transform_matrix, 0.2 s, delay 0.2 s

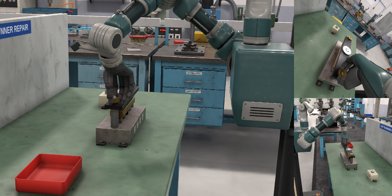R 463 9 141, -1 1 -100, -11 -99 -1, 23, tips 17 28 124, 21 66 125, 4 66 125, -12 62 122, -28 64 109. Base. Camera 171 1202 450, 15 -96 -24, -99 -16 2
matrix: 0.994 -0.113 -0.008 0.463 -0.113 -0.994 0.010 0.009 -0.009 -0.009 -1.000 0.141; gripper: 0.023; thumb: 0.017 0.028 0.124; index: 0.021 0.066 0.125; middle: 0.004 0.066 0.125; ring: -0.012 0.062 0.122; little: -0.028 0.064 0.109
base: 0.000 0.000 0.000

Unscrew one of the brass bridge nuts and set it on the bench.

matrix: 0.673 0.739 -0.016 0.461 0.739 -0.673 0.004 0.010 -0.008 -0.014 -1.000 0.141; gripper: 0.008; thumb: 0.015 0.046 0.118; index: 0.021 0.054 0.122; middle: 0.004 0.061 0.123; ring: -0.012 0.061 0.122; little: -0.028 0.063 0.109
